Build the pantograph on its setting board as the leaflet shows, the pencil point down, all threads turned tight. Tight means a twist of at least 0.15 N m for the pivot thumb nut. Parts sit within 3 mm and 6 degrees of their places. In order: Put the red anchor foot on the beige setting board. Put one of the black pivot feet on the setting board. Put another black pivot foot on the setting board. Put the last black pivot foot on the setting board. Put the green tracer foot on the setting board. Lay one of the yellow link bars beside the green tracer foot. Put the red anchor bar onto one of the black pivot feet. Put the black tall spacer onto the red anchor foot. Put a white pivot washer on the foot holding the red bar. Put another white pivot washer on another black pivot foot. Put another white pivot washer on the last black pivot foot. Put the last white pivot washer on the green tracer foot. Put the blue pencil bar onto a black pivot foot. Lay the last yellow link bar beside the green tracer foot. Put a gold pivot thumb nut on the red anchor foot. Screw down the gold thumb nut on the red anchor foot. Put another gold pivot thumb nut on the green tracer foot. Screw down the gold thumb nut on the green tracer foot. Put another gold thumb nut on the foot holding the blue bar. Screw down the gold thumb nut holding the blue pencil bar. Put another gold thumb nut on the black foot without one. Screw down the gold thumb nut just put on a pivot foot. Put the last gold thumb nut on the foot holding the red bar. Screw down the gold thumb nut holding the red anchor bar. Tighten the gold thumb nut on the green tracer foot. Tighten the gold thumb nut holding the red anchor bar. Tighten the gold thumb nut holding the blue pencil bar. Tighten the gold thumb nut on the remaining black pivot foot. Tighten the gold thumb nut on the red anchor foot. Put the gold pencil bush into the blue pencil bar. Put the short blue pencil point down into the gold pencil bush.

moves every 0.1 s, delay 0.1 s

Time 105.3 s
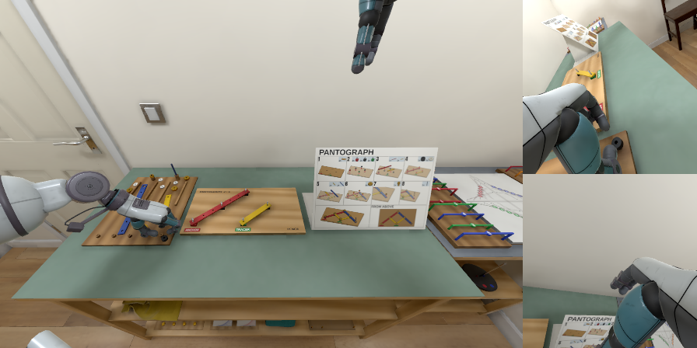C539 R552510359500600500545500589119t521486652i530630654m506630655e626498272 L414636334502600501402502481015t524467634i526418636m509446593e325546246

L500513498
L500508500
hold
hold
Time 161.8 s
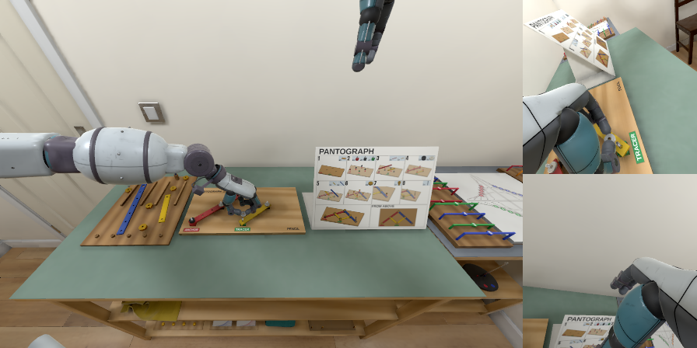C539 R552509359500600500545500589119t521486652i530630654m506630655e626497272 L483628350501600490402499481003t524459633i527426635m508446584e356542314

hold
L500500500500500500500i500502499
Lm500500501
L500500500498500500500
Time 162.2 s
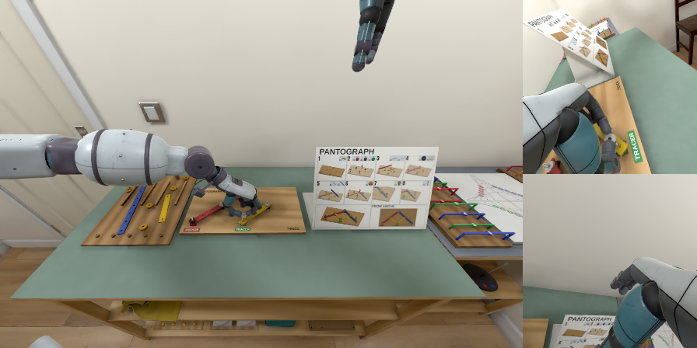C539 R552509359500600500545500589119t521486652i530630654m506630655e626497272 L483628350501600490402499481003t525459634i527426635m508446585e356542314

L498501499496500499500
L498501498494500499500
L497501497493500499500
L498501497493500499500
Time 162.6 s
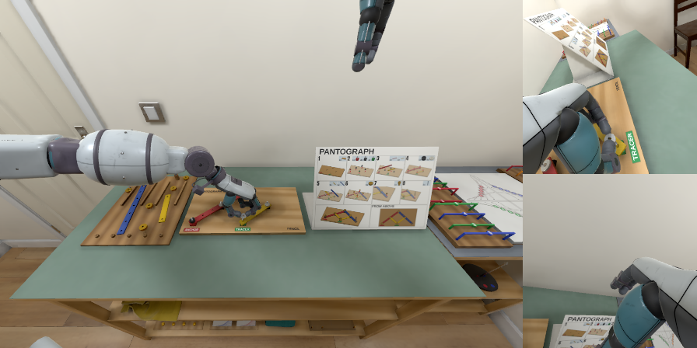C539 R552509359500600500545500589119t521486652i530630654m506630655e626497272 L483628349502599483402499481003t525459634i527426635m508446585e356542314

L499502498495499499500
L500503500
L500504500
L500504500
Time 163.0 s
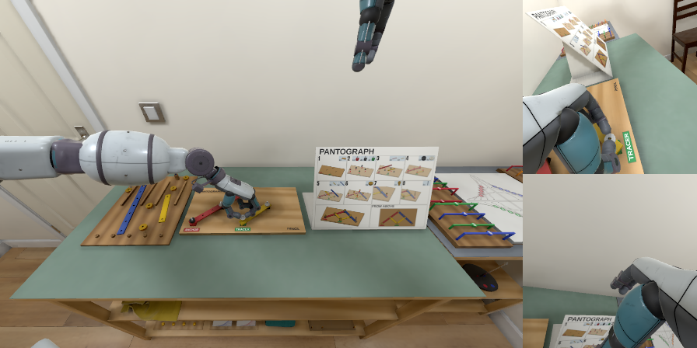C539 R552509359500600500545500589119t521486652i530630654m506630655e626497272 L482629349503598479402499480003t525459634i527426635m508446585e356543314

hold
hold
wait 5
L499505500
L499510500
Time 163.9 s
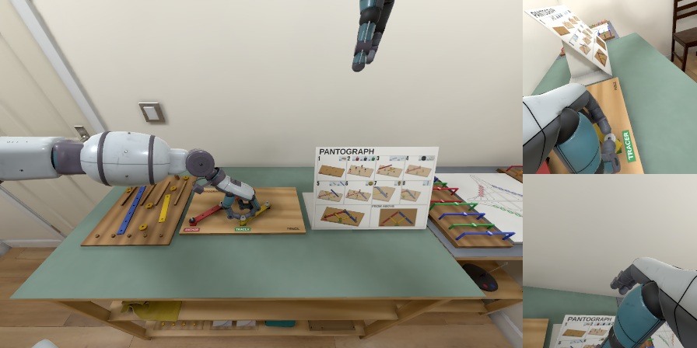C539 R552509359500600500545500589119t521486652i530630654m506630655e626497272 L482630349503598479402499480003t525459634i527426635m508446585e356544314

L499512500
L500508500
L500504500
hold
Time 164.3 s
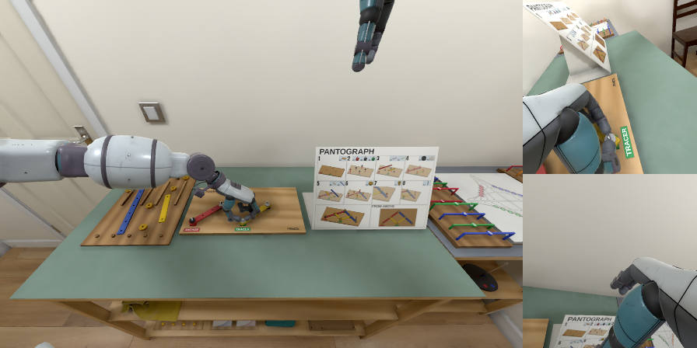C539 R552509359500600500545500589119t521486652i530630654m506630655e626497272 L482634348503598479402499480003t525459634i527426636m508446585e357545315

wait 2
Lt500499499i500501499
Lt500501500i500501500
Li500499500
Lt500501500
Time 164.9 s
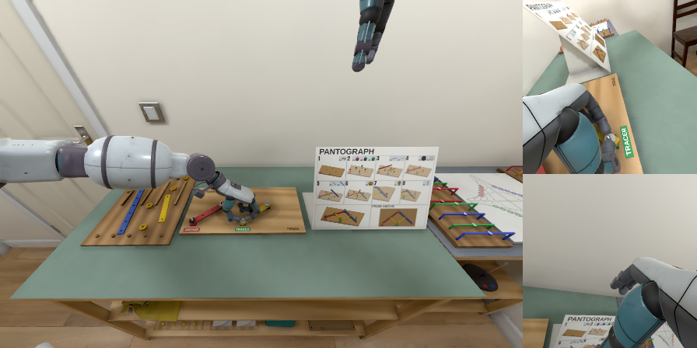C539 R552509359500600500545500589119t521486652i530630654m506630655e626497272 L482634349503598479402499480003t525459633i527426635m508446585e357545315

Lt500502500i500497500m500500501
L499498500t500505500i499494500m500500504
L496488501m500500505e496493496
L490477502m500500505
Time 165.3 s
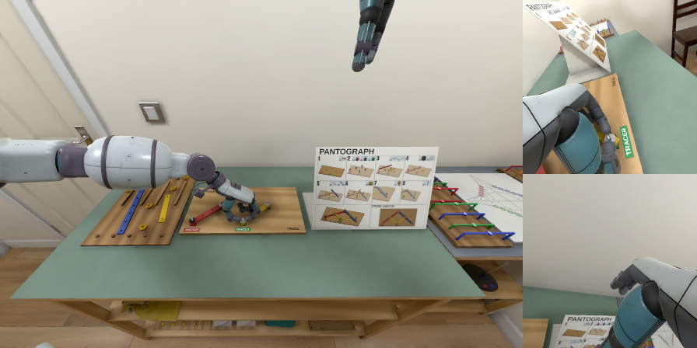C539 R552509359500600500545500589119t521486652i530630654m506630655e626497272 L482633349503598479402499480008t524462633i526422635m508446588e356544314

L471474504502500500500m500500504
L451480505503500500500
L436487508504499499500
L431493509503499499500
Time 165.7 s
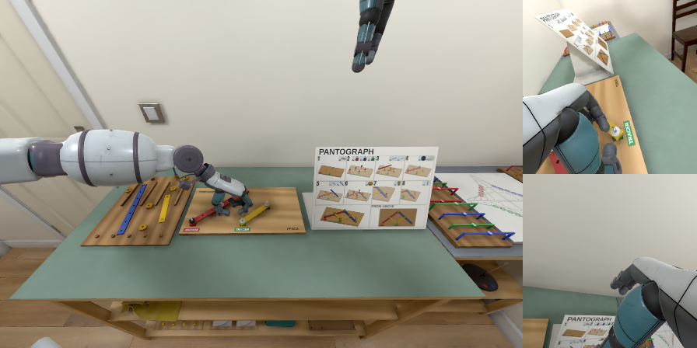C539 R552509359500600500545500589119t521486652i530630654m506630655e626497272 L468624351503598482402500480011t524464633i526419636m508446592e345543300

L429498510504499500500
L429500510504499500500
L429500510504499500500
L428500510504499500500e483500456
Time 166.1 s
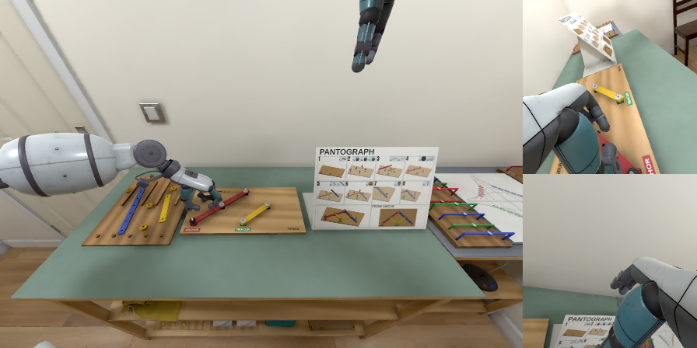C539 R552509359500600500545500589119t521486652i530630654m506630655e626497272 L440623354505599488402502478011t525464633i526419636m508446593e334542279

Re500500500 L428500509504499500500e485503459
L428501510504499500500e488504462
L429500511504499500500e490503467
L429501510504499501500e492502472
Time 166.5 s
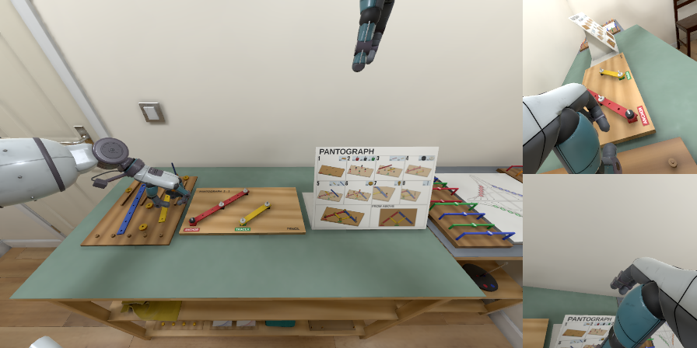C539 R552509359500600500545500589119t521486652i530630654m506630655e626497272 L411623358506600495403504477011t525464633i526419636m508446593e329543264

L430501510504499501500e494503476
L431503510504499500500e495504481
L433509509504499500500
L440514509504499501500
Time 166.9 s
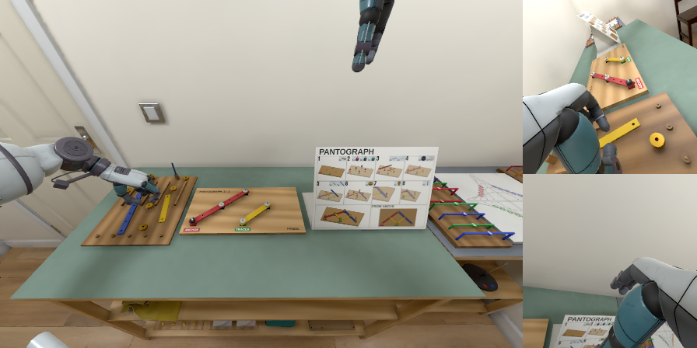C539 R552509359500600500545500589119t521486652i530630654m506630655e626497272 L383624362507600500403506476011t525464633i526419636m508446593e327545255

L457521506
L477523504501500501500
L492516502
hold
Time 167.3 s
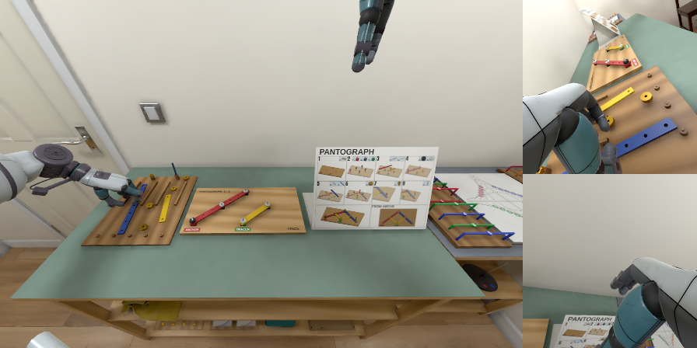C539 R552509359500600500545500589119t521486652i530630654m506630655e626497272 L368632364506600503403507476012t524464633i526419636m508446593e327545256

hold
hold
hold
L501509496
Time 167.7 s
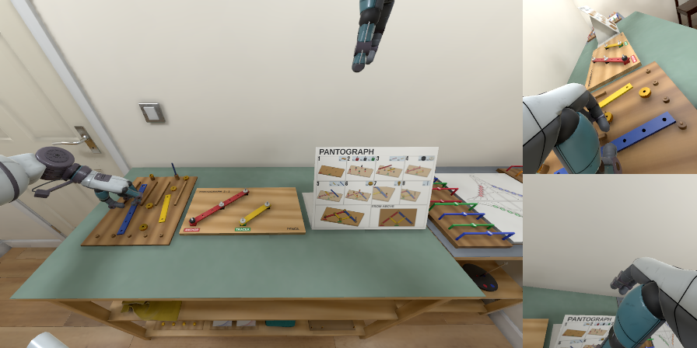C539 R552509359500600500545500589119t521486652i530630654m506630655e626497272 L367632364506600503403506476012t524464633i526419636m508446593e327545256

L502517493500500501500
L502520493
L501515497
hold
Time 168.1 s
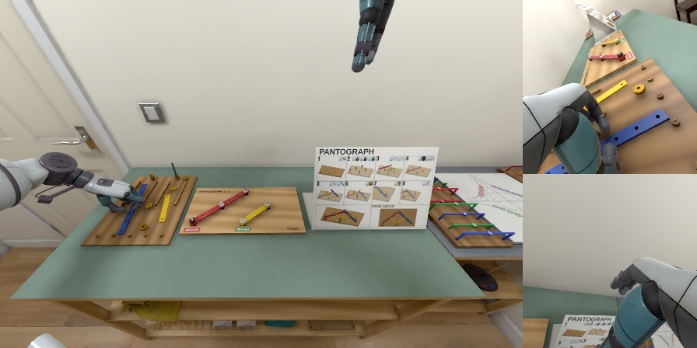C539 R552509359500600500545500589119t521486652i530630654m506630655e626497272 L368638362505600503403505476012t524464633i526419636m508446593e327545256

L500503500
hold
hold
Lt499500500i500501500
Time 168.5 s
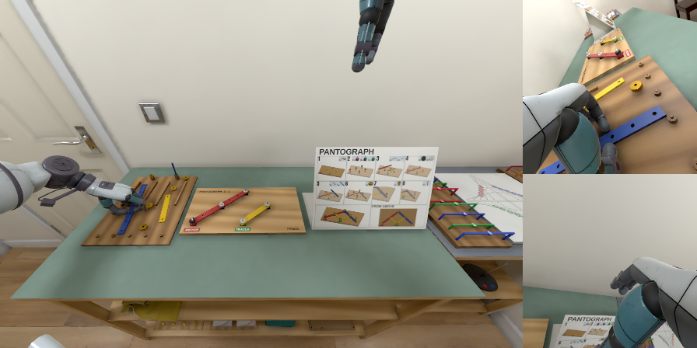C539 R552509359500600500545500589119t521486652i530630654m506630655e626497272 L368640362505600503403505476011t524464633i526419636m508446593e327545256

Lt500496500i501504500
Lt500495500i501505500
Li501505500
Li500505500
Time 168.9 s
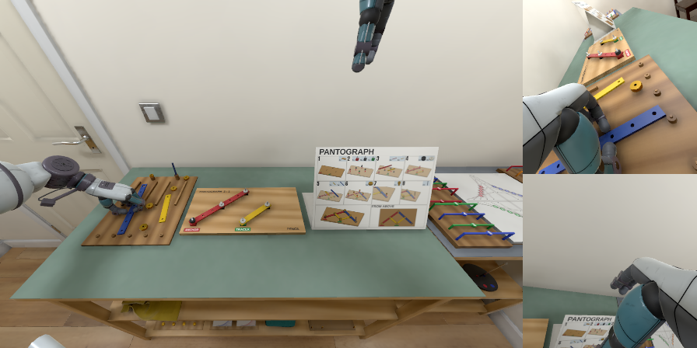C539 R552509359500600500545500589119t521486652i530630654m506630655e626497272 L368640362505600503403505476006t524461633i527423636m508446593e327545256

Lt500502500i500502499
Lt500499499i500503498m500500498
Lm500500496
Lt500496499i500504499
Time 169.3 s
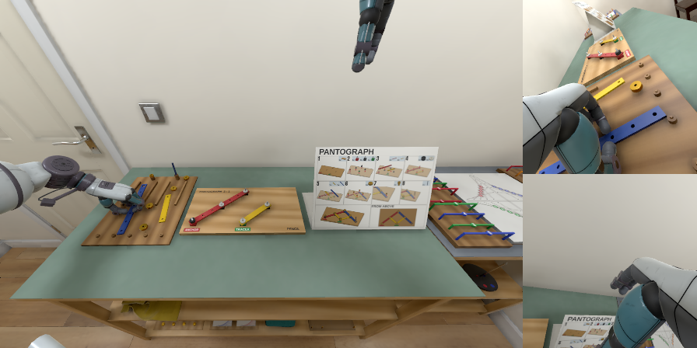C539 R552509359500600500545500589119t521486652i530630654m506630655e626497272 L368640362505600503403505476006t524462633i526425635m508446592e327545256

Lm500500496
Li501504499m500500497
Lt501495498i501504498m500500497
L500498501t501494498i501505498m500500497e499503497
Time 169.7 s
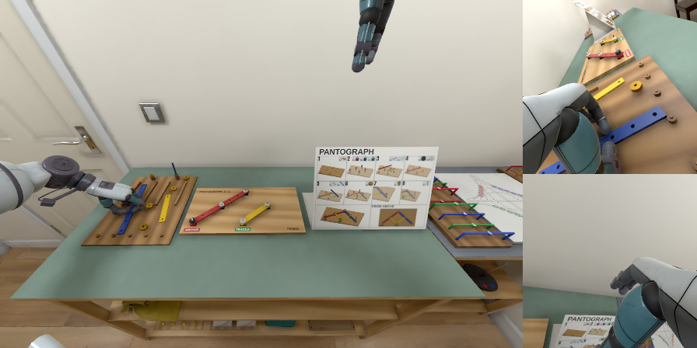C539 R552509359500600500545500589119t521486652i530630654m506630655e626497272 L368639362505600503403505476006t524462633i527425636m509446587e327545256

L501487501
L504472501500502500500t500493497i501507497m500500497
L514458501500507500500
L527454501500514500500t500492497i501508496m500500497
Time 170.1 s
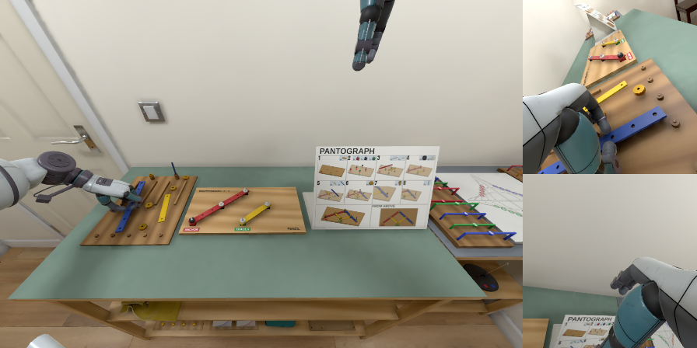C539 R552508359500600500545500589119t521486652i530630654m506630655e626497272 L369632362505600504403505477006t524461633i527425636m509446583e327544254

L543460503500523501500t501492497m500499497
L556471504499531501500
L565485506499536501500
L570494506499538501500m500499498
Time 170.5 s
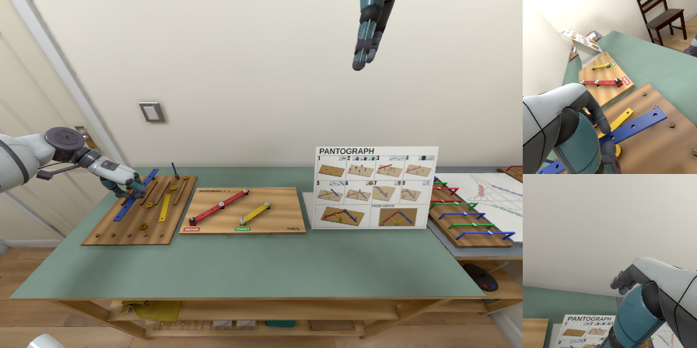C539 R552508359500600500545500589119t521486652i530630654m506630655e626497272 L386617363505600502401504510006t524461633i526425636m509445580e330543269

L572499506499538501500
L572499505499538501500e532492571
L571500505499538501500e540490572
L571499506500538501500e546490571
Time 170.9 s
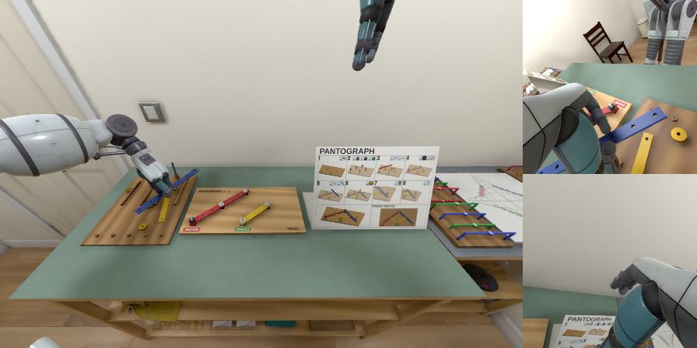C539 R552509359500600500545500589119t521486652i530630654m506630655e626497272 L415617365503600500419503559007t524461633i526425636m509444579e343540296

L571502504500538501500e552493569
L571500505500538501500e557494566
L571499505500538501500e563495563
L570500505500538501500e569496559
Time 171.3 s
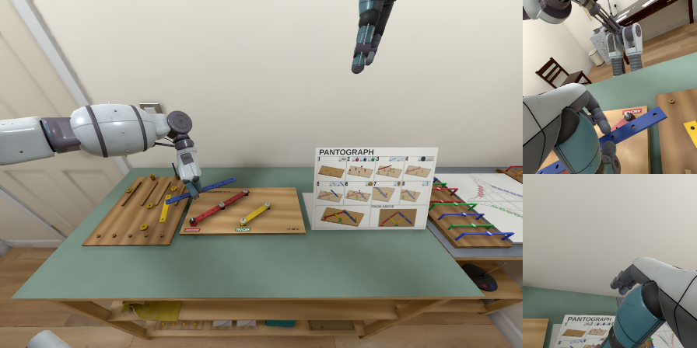C539 R552509359500600500545500589119t521486652i530630654m506630655e626498272 L443617368502600498460502592007t524461633i526425636m509444579e365538323

L571498506500538501500e573494553
L571500504500538501500e579495549
L570503503500538501500e580499542
L569503505500537501500e579499534
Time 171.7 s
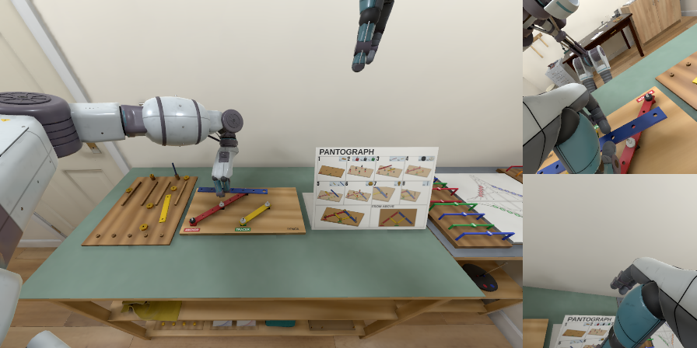C539 R552509359500600499545500589119t521486652i530630654m506630655e626497272 L471617370499600497512503599007t524461633i526425636m509444579e395536342

L564509505500534501500e577502527
L556515503501530501500e569506520
L537520502501520500500e546508511
L518521501501510500500e524508505
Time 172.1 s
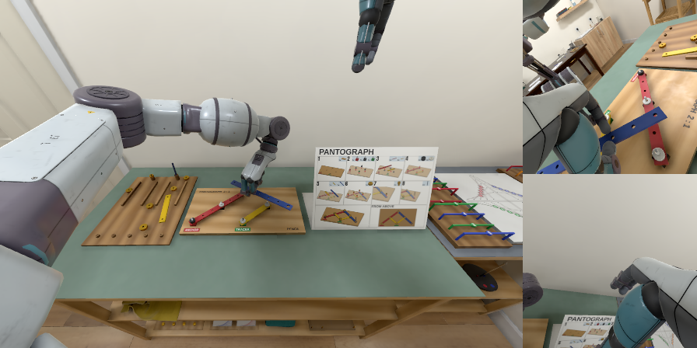C539 R552509359500600500545500589119t521486652i530630654m506630655e626497272 L495622371497600498555503584007t524461633i526425636m509444579e422539351

L503514502
hold
hold
hold
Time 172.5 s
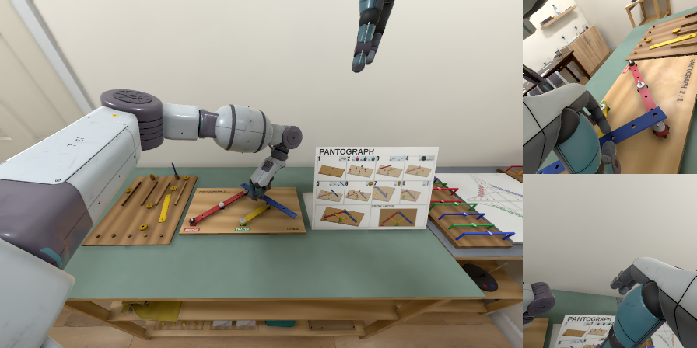C539 R552509359500600500545500589119t521486652i530630654m506630655e626497272 L498626372497600499559503581007t524461633i526425636m509444579e424540351

L501501499
L502502499500500499500
L503504499499500499500
L502505500
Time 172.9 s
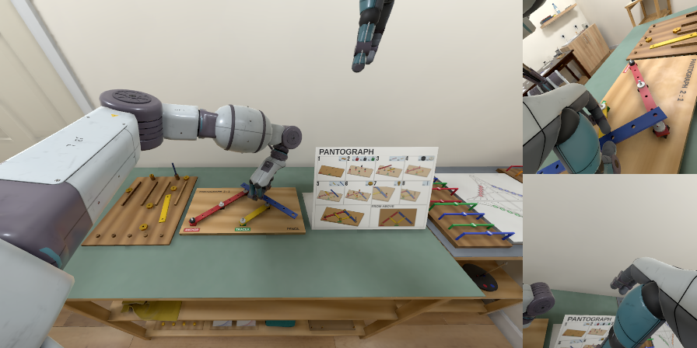C539 R552509359500600500545500589119t521486652i530630654m506630655e626497272 L499627372498600499559502581007t524461633i526425636m509444579e424540351

L501506500499500500500
hold
hold
hold
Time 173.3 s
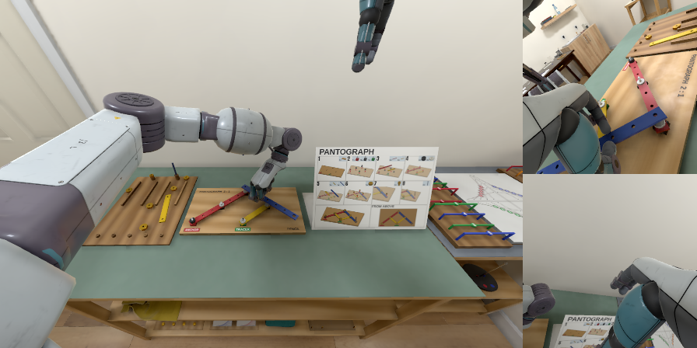C539 R552509359500600500545500589119t521486652i530630654m506630655e626497272 L499628371498600498559503581007t524461633i526425636m509444579e425542351

L500502500
L500504500
L500505500
L500504501
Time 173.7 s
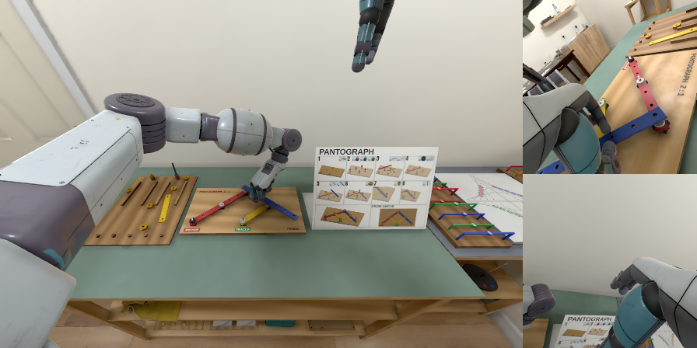C539 R552509359500600500545500589119t521486652i530630654m506630655e626497272 L499630371498600498559503581007t524461633i526425636m509444579e425542351

L500503500
hold
hold
hold
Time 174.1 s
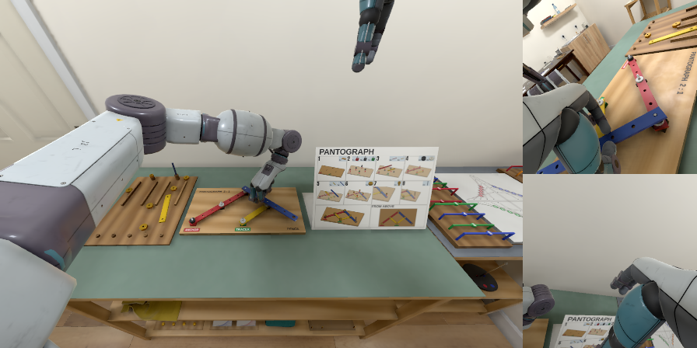C539 R552509359500600500545500589119t521486652i530630654m506630655e626497272 L499630371498600498559503581007t524461633i526425636m509444579e425543351

L500505500500500501500
L500510500
L500509500
hold
hold
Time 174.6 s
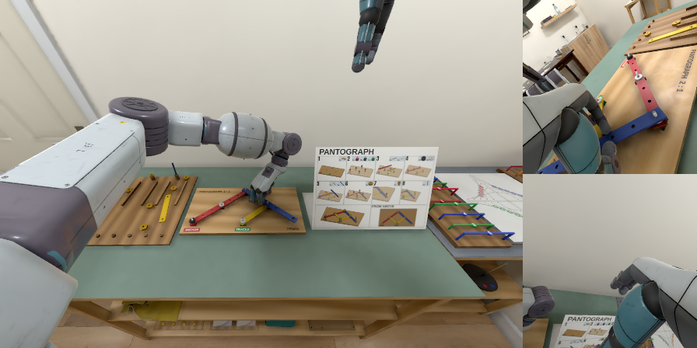C539 R552509359500600500545500589119t521486652i530630654m506630655e626497272 L499633371497600498559504581007t524461633i526425636m509444579e426544351

hold
Lt500494498i501506498
Lt500498499i500502499
Lt500501500i500499500
hold
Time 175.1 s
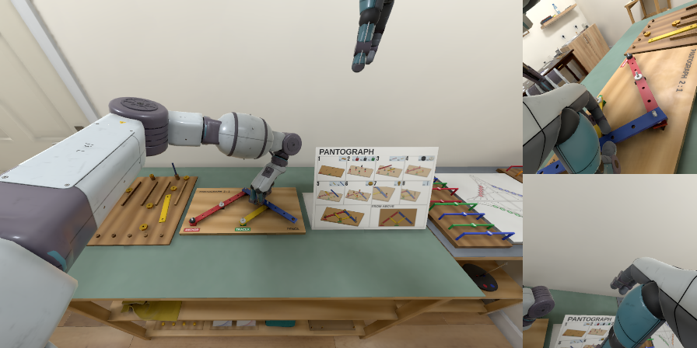C539 R552509359500600500545500589119t521486652i530630654m506630655e626497272 L499633372497600498559504581007t524461633i526425636m509444579e426544352

Lt500502500i500498500
L499498500500499500500t500502500
L496488500500497500500t500504500i499495500m500501505e493492499
L490478500500493500500t500502500m500502509e486487498
L475475499499483500500m500502509e466488493
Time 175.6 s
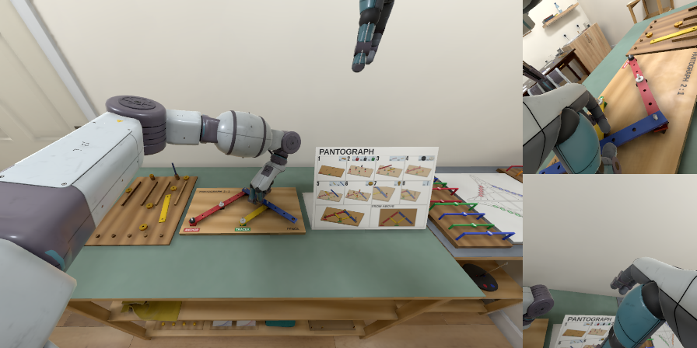C539 R552509359500600500545500589119t521486652i530630654m506630655e626497272 L497629371497600498555504583012t524465633i526420636m509445583e423541351

L460481498499472500500i500499499m500500508e449492488
L448489498499464500500t500499500m500500506
L445495498499462500500
L445499498498460500500e430503471
